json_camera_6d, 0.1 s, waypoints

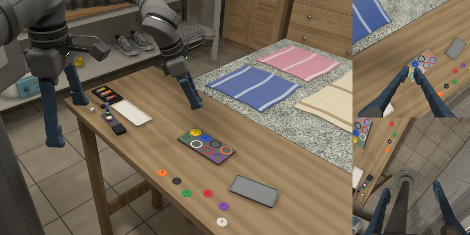R -214 3 650, 0 82 58, -9 58 -81, 124. L 57 -46 944, 38 75 54, -2 59 -81, 14. Camera 1487, 0 -82 -58
{"right": {"position": [-0.214, 0.003, 0.650], "rotation": [0.996, 0.056, -0.073, -0.092, 0.576, -0.812], "gripper": 0.124}, "left": {"position": [0.057, -0.046, 0.944], "rotation": [0.926, -0.294, -0.238, -0.021, 0.588, -0.809], "gripper": 0.014}}

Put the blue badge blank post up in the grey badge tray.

{"right": {"position": [-0.214, 0.003, 0.650], "rotation": [0.996, 0.056, -0.073, -0.092, 0.577, -0.812], "gripper": 0.124}, "left": {"position": [0.093, 0.010, 0.959], "rotation": [0.855, -0.425, -0.298, 0.003, 0.579, -0.815], "gripper": 0.014}}
